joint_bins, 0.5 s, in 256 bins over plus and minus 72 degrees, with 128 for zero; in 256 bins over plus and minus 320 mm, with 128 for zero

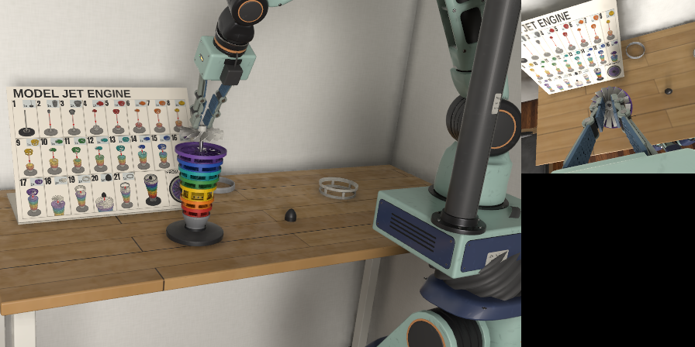R joints -69 18 -7 104 -33 47 81, 377 412 1021, 50 2 -86, 4 -100 0, 17. Torso joints 313. Base. Camera -768 911 1300, 83 -47 -30, -46 -88 10

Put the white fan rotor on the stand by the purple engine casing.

128 130 127 130 126 124 131 1 128 128 128 128
